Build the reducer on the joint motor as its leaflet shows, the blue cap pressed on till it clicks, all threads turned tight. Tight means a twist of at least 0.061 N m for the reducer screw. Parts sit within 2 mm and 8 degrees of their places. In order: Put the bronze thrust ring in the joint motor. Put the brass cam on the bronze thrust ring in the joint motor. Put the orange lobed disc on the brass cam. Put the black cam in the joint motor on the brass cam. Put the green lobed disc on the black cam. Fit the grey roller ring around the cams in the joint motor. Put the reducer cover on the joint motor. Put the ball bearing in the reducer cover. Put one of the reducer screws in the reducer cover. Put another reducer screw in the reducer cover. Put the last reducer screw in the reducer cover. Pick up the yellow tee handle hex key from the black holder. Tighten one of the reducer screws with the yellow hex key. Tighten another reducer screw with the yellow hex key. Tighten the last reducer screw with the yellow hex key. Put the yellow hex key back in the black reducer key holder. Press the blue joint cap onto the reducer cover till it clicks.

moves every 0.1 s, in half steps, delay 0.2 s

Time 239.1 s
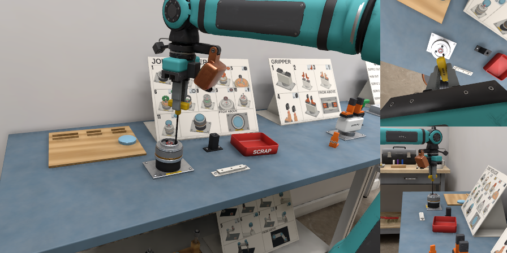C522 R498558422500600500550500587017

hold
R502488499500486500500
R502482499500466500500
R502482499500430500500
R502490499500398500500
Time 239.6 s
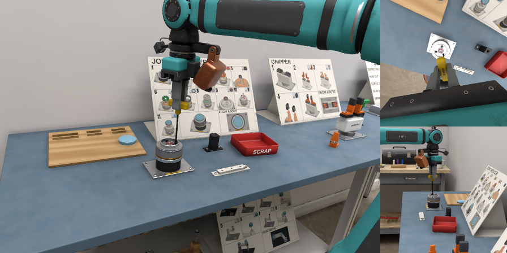C522 R498556422500600500541500591017

R502496499500376500500
R502498500500368500500
R500498500500364500500
R500500502500364500500
R500500500500362500500
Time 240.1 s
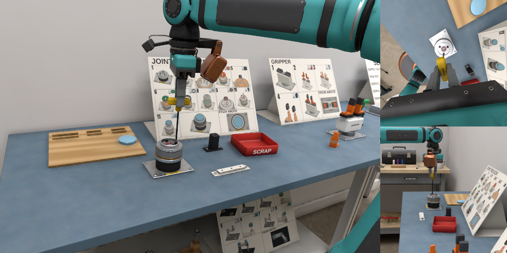C522 R498556422500600500462500593017

R500500500502362501500
R500498500501362501500
R500498500500362500500
R499498498500362500500
R500498498500364500500
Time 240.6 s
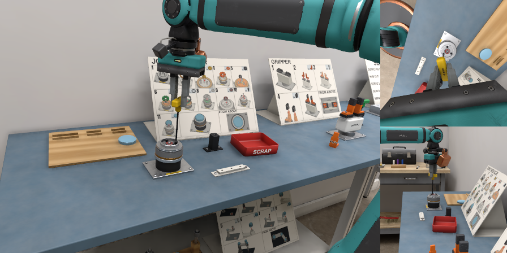C522 R498556423500600500400500507017

R500498498500364500500
R500498498500364500500
R501500498500362500500
R500500497499362502500
R502498496499362501500
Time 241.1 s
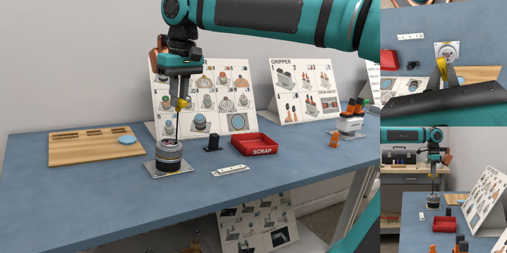C522 R497556423501600500433501426017

R502498496498362501500
R503498497500362500500
R502498498500362500500
R502498498500362500500
R501498498500364500500
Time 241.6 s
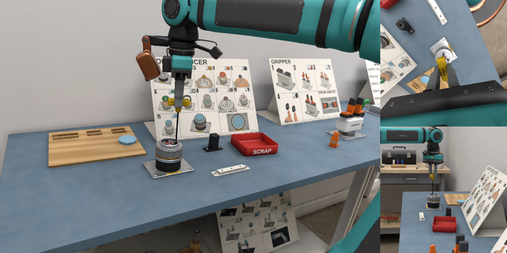C522 R497556422500600500538500407017

R502500496500364500500
R503500497500362500500
R503500497499362498500
R504498500499370498500
R502498499499408498500
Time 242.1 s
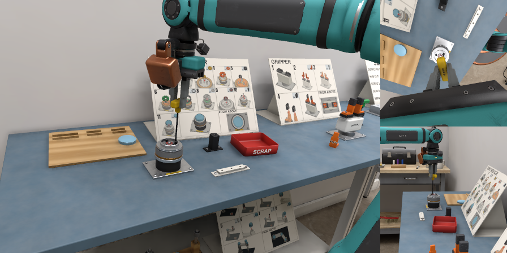C522 R498557422500600500598500483017

R502498500500450500500
hold
hold
hold
hold
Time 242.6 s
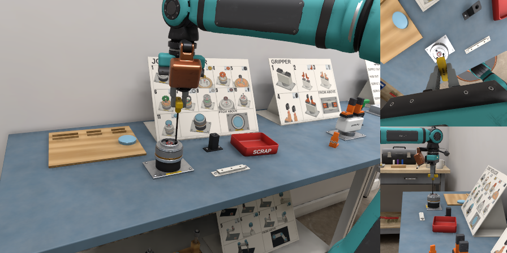C522 R498557422500600500599500514017

R503498496
R503500496
R503502496
R502504498
R500504498500498500500
R500502498500506500500
R500500498502544500500
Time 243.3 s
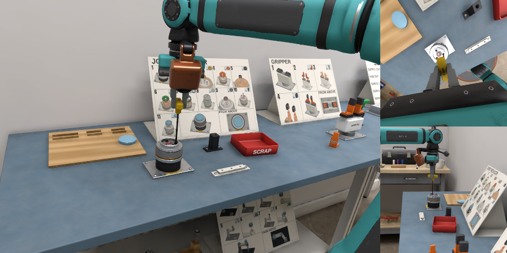C522 R498558422500600500599500514017

R500500500502588500500
R500498500500620500500
R500498500500632500500
R500498500500634500500
R502498499503636501500
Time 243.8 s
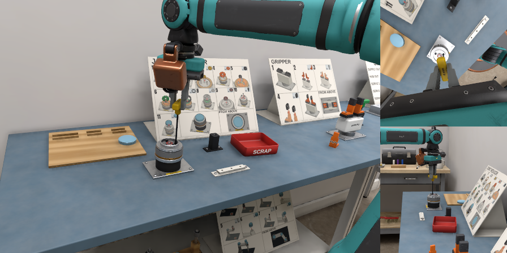C522 R497558422500600500590499456017

R502498499501636502500
R503498500502636501500
R502498501500636500500
R502498501500638500500
R502498500500638500500
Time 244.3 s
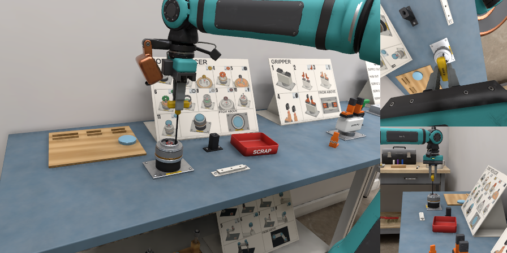C522 R497558422500600500501500400017

R502498500500636500500
R502498499500636500500
R502498499500636500500
R504498499502638499500
R504498498501638498500
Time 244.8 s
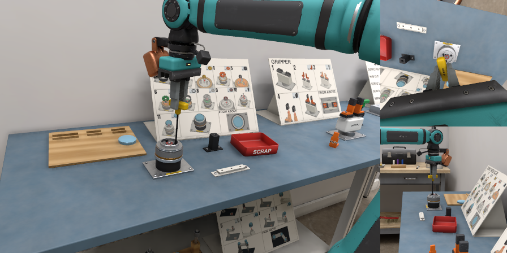C522 R498558423500600500422500438017

R503498499500636500500
R502498499500636500500
R502498498500636500500
R504498497500636498500
R503498497500636500500
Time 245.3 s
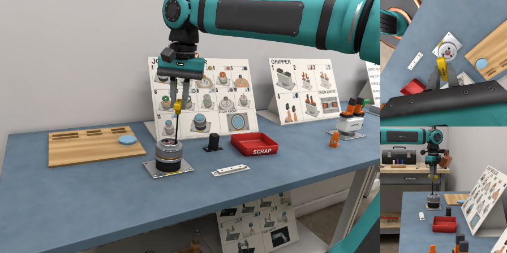C522 R498558423500600500405500533017

R503498498500636500500
R503498497500636500500
R502498497498636499500
R502498496500636500500
R501498496500632500500
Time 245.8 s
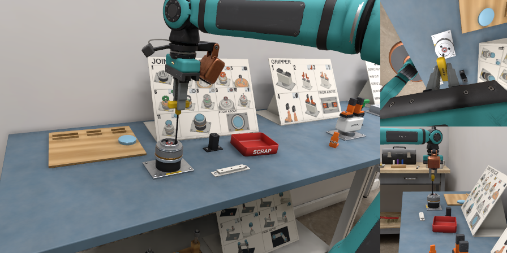C522 R498558422500600500477500597017

R502498498500610500500
R502498498500582500500
R502498499500548500500
hold
hold
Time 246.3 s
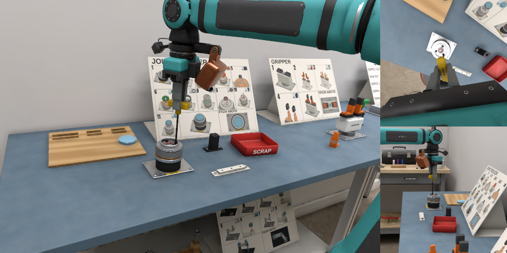C522 R498558422500600500548500588017

hold
hold
R502488499
R502480499
R501480497500500500500
R501488497500494500500
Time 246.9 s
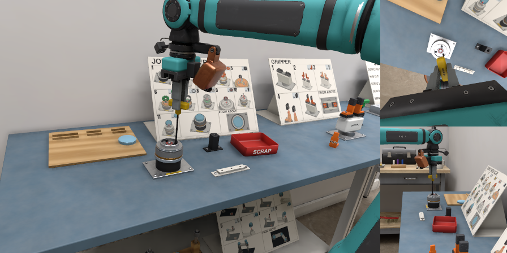C522 R498557422500600500551500586017

R502496499500456500500
R502498499500414500500
R503500501500382500500
R500500500500372500500
R500498500500368500500
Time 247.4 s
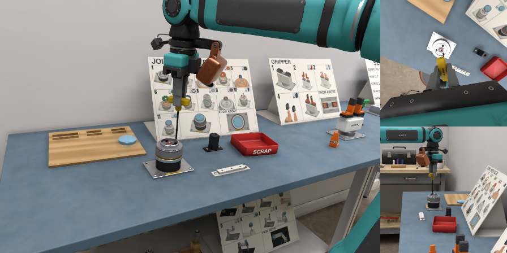C522 R498556422500600500523500597017

R500498500500366500500
R500498500500366500500
R500498500500366500500
R500498500500366500500
R501498499500366500500
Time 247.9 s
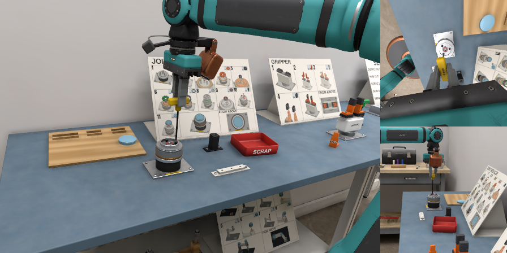C522 R498556423500600500433500574017

R501498497501366502500
R499498498501364502500
R500498498500364500500
R500498498500364500500
R501498498500366500500
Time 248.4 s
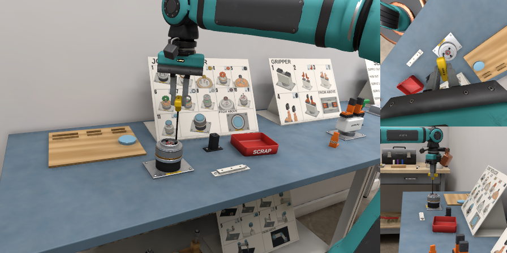C522 R498556423500600500401500484017

R501498498499366502500
R501498498499366502500
R500500497500366500500
R502500496500366500500
R503498495500366500500
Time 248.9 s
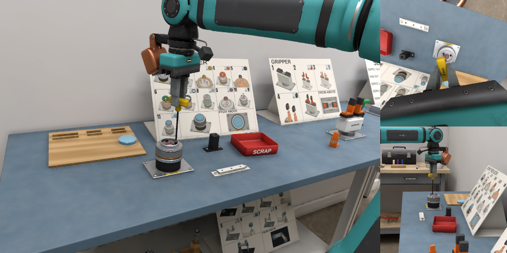C522 R497556423500600500459500409017

R503498496498366500500
R502498496498366500500
R502498499500366500500
R503498499500366500500
R504498498500366500500
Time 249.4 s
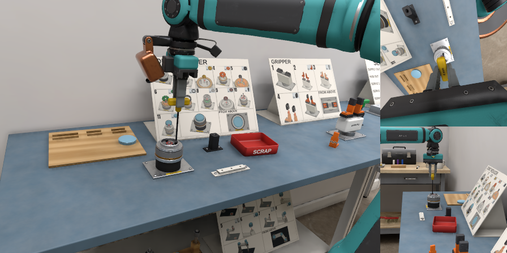C522 R498556422500600500554500416017

R503498497500364500500
R502498499500364500500
R502498499500372500500
R502500500500410500500
R502498498500452500500
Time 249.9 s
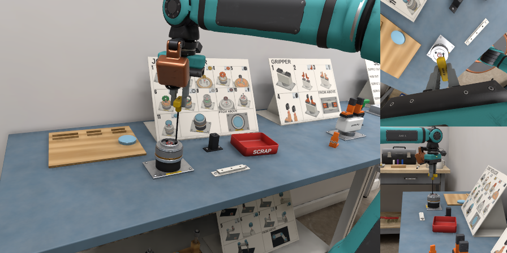C522 R498556422500600500600500499017

hold
hold
hold
hold
R502502499
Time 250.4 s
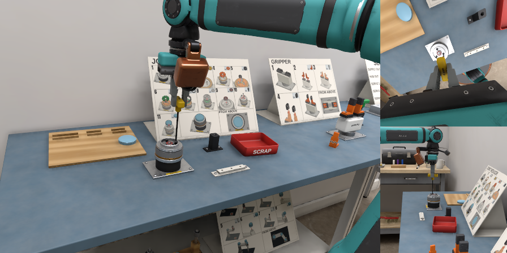C522 R498556422500600500596500529017

R502506501
R502508501
R500508500502498501500
R501506498
R501504496500504500500
R503502499500530500500
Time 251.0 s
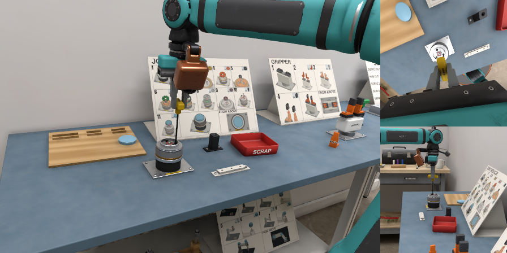C522 R498558422500600500595500530017

R501502498500556500500
R501502498500566500500
R500498498502560500500
R502498498500540500500
hold
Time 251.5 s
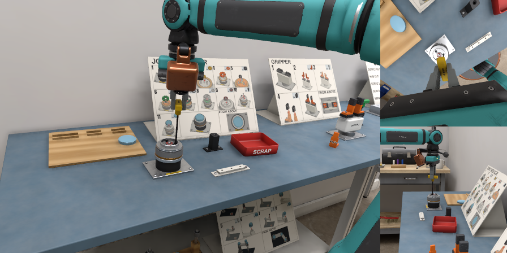C522 R498558422500600500600500497017

R502498500
hold
hold
R500498498502546500500
R500498500502592500500
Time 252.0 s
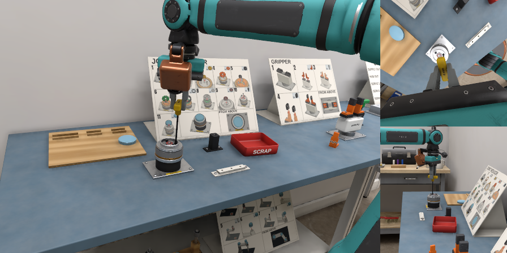C522 R498558422500600499599500488017

R500498500502626500500
R501498502500636500500
R501498502502640499500
R501498501503642500500
R502498501503642500500
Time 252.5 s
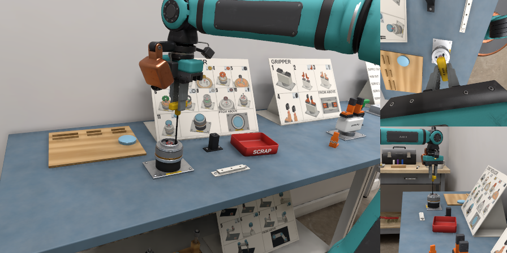C522 R497559422500600499559499419017

R502498501502640501500
R504498501502640500500
R504498500502640500500
R504498499504640499500
R503498501504640498500
